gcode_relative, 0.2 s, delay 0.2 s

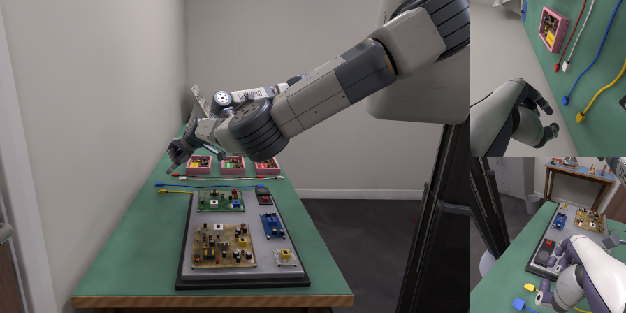R 455 -131 135, -43 -18 -88, -38 92 0, 12, tips 17 26 107, 18 63 108, 6 44 74, -10 40 66, -22 39 59. L 710 -19 92, 60 22 -77, -34 94 0, 7, tips 15 -29 123, 16 -59 124, 6 -43 73, -10 -40 65, -22 -39 59. Base. Camera 219 829 442, 28 -91 -30, -95 -31 3

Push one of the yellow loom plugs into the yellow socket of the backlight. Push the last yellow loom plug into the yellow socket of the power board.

T1 G91 G1 X0.0 Y0.0 Z-19.0 A0.0 B0.0 C0.0 S9.8
T2 G91 G1 X0.0 Y0.2 Z-6.9 A-0.3 B0.0 C0.0 S7.4
T2 M100 (thumb) 0.0 1.7 0.9
T2 M100 (index) -0.6 -3.1 0.9
T2 M100 (ring) 0.0 -0.2 1.0
